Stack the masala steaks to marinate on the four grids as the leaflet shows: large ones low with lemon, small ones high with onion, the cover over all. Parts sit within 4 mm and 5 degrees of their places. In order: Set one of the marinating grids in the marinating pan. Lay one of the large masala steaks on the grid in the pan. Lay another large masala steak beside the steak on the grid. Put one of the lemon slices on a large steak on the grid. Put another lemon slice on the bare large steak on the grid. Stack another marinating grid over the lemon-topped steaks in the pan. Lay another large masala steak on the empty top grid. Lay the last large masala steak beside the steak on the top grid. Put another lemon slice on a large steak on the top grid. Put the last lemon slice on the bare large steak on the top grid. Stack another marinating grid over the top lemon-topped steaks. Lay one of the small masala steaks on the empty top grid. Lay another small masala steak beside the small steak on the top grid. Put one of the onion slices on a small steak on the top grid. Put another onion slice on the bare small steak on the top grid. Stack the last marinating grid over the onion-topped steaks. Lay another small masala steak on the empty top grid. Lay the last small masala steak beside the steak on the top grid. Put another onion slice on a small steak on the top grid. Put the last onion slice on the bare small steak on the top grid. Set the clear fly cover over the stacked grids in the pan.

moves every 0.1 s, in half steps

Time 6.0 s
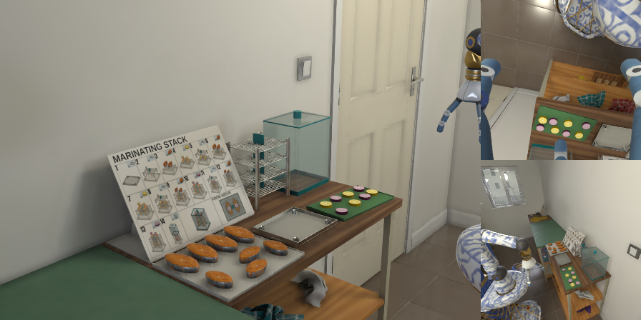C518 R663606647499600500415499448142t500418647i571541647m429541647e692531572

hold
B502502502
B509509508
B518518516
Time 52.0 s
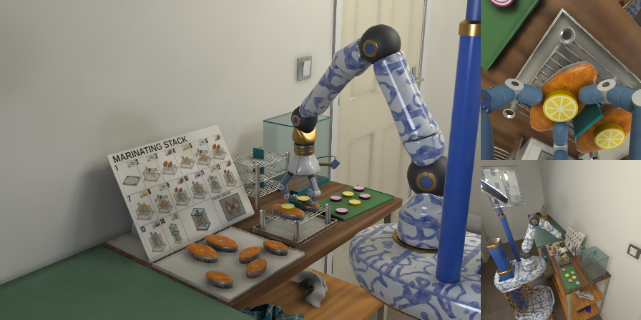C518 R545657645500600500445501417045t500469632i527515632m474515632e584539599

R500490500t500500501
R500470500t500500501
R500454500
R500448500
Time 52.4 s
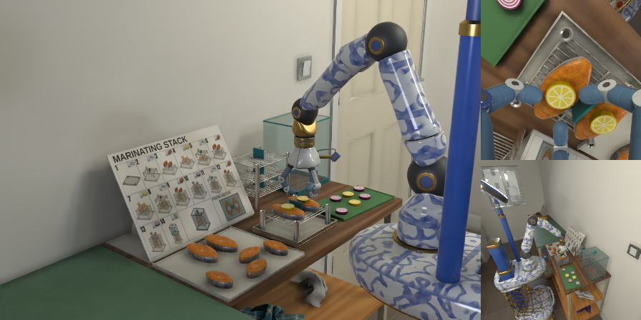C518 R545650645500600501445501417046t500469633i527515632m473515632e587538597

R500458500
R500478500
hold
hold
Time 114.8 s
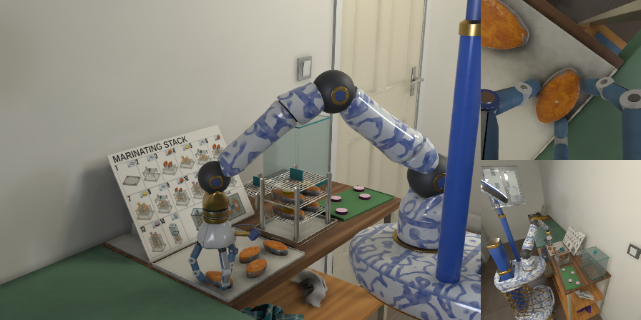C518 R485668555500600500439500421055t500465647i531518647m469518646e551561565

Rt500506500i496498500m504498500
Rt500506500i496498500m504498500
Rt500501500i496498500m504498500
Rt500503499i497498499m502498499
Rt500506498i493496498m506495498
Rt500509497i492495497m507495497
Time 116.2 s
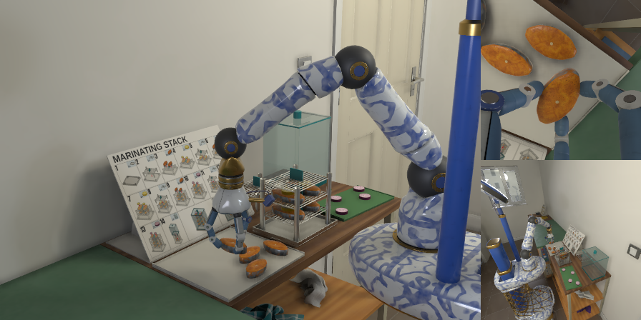C518 R495651570499600500438499422047t500469647i527516646m473517646e563548572

R553436581m505494498
R552440583501502498500
R554444584
R556448589
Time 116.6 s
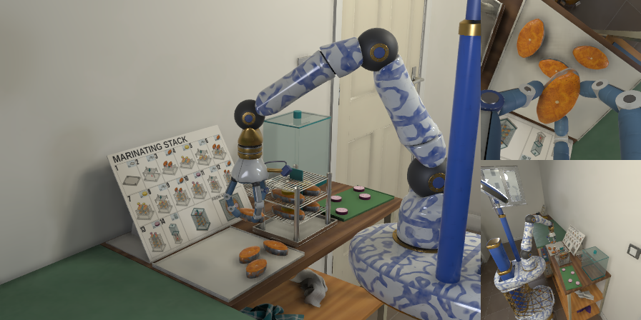C518 R505640585499600500437499422047t500469647i527516646m473516646e577540579

R558450590501502498500
R556456589
R558460590
R558462590
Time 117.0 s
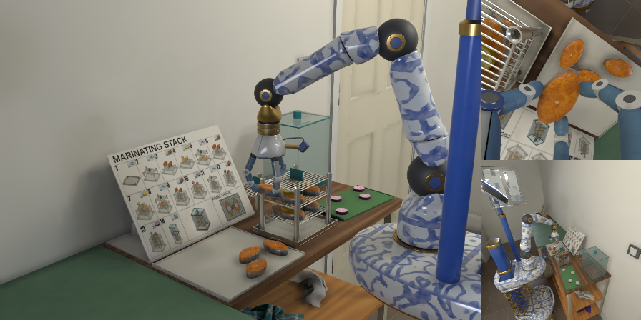C518 R519630606499600500437499423047t500469647i527516646m473516646e589535583

R559462593499502497500
R559462593
R557464592501502498500
R559468593
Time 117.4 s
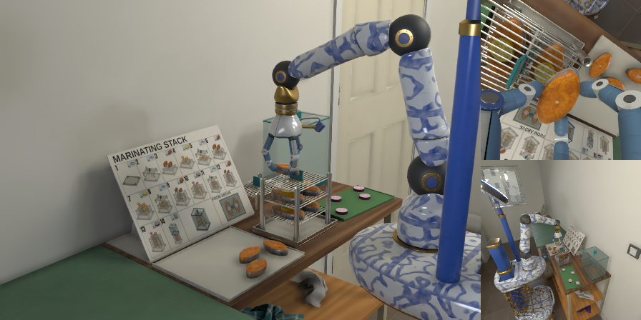C518 R532622625499600499436499423046t500469647i527516646m473516646e597533586

R559472593
R557492588501502498500
R547526574i495494498m505493498
R533550553
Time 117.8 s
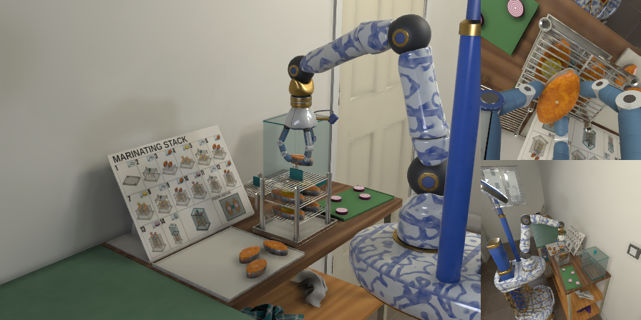C518 R543623643500600499435499424047t500469647i527516646m473516646e598533589

R517556525
R506542507
R500518500
hold
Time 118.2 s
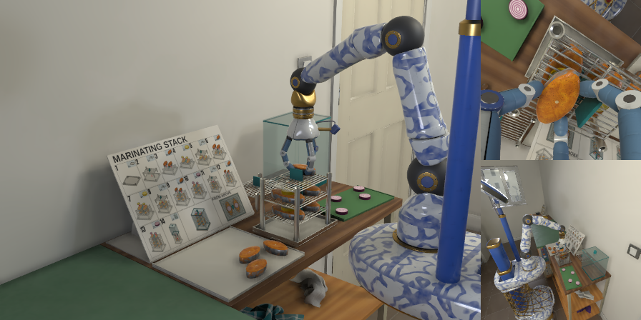C518 R544631645500600499435500424047t500469647i527515646m473516646e595534592

hold
hold
hold
R502504496
R503508493500502500500
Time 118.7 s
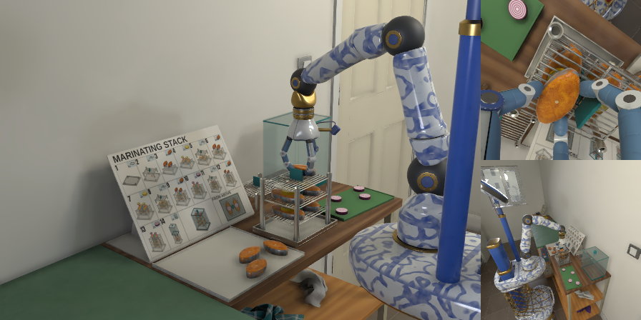C518 R545631644500600500435500424047t500469647i527515646m473516646e595534591

R502510495
R501510498
hold
R500502500
hold
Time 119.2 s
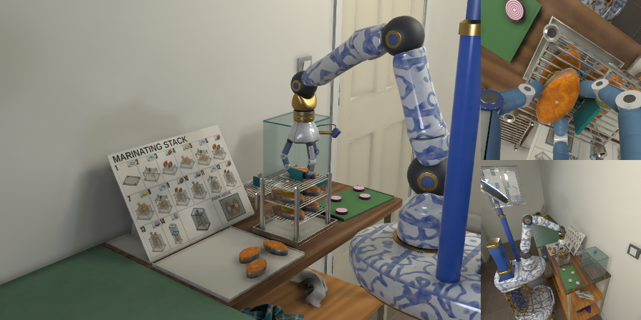C518 R545633643500600500434500425047t500468647i527515646m472516646e595534591

hold
Rt500506498i497495499m503495499
Rt500502500i499498500m501498500
Rt500499500i501500500m499500500
Rt500499500i501501500m499501500
Rt500498500i502501500m498501500
Rt500498500i502501500m498501500
Rt500494500i505503500m494503500
Rt500489500i510505500m490505500
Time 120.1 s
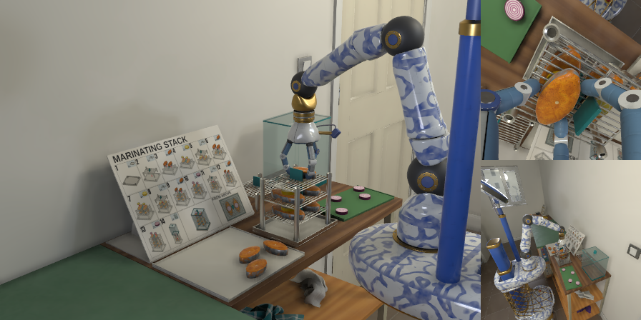C518 R545633643500600500434500425054t500464647i530517646m470518646e595534591

Rt500486499i513507500m487507500
Rm491505500
Rt500494500
Ri503502500
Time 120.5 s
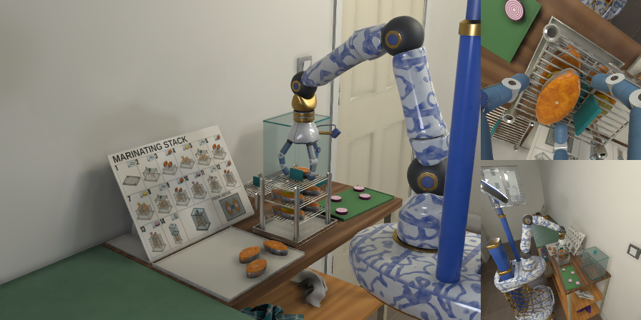C518 R545633643500600500434500425081t500451646i542524646m458524646e595534591

R500496500
R498472499
R496448494500498500500
R488432473500490500500
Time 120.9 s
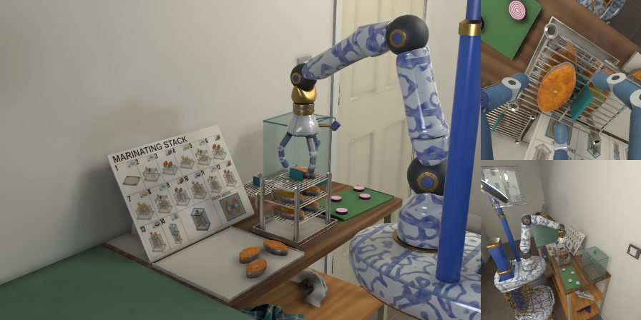C518 R544627643500600500435500424082t500450647i543525646m458524646e597533590

R478434448500482500500
R465460422500478500500
R457492406500478500500
R454516398500478500500
